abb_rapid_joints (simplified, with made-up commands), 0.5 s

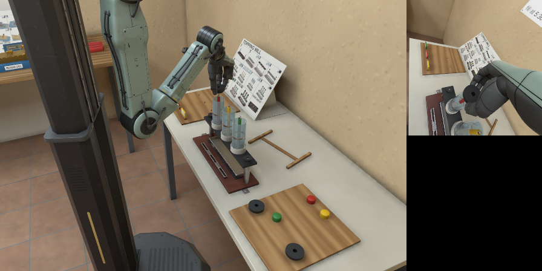R joints -37 -7 136 15 -95 -20, 339 285 300, 0 0 -100, 46 89 0, 48, tips 19 22 148, 31 89 150, 8 89 150, -13 52 68. Torso joints 799. Base. Camera 232 -888 898, 3 82 -58, 100 -5 -2
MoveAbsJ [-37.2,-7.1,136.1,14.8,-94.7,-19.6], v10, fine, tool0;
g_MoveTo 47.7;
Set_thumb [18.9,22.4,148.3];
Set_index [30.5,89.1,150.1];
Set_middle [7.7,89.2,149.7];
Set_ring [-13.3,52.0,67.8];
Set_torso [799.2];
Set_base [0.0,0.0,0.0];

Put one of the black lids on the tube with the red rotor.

MoveAbsJ [-37.1,-7.9,135.3,15.1,-93.0,-19.9], v20, fine, tool0;
g_MoveTo 32.7;
Set_thumb [19.9,39.4,145.3];
Set_index [29.5,80.0,148.7];
Set_middle [7.4,80.8,147.6];
Set_ring [-13.3,52.1,67.8];
